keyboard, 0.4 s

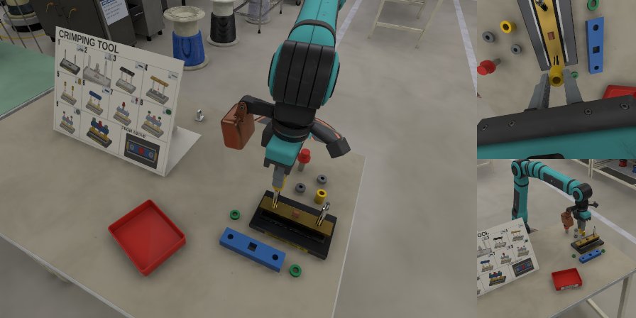R 96 415 347, 0 100 0, -43 0 -90, 23. Base. Camera 564, 2 73 69, 100 -3 0

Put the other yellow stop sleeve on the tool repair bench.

> a35 f10 w24 x23
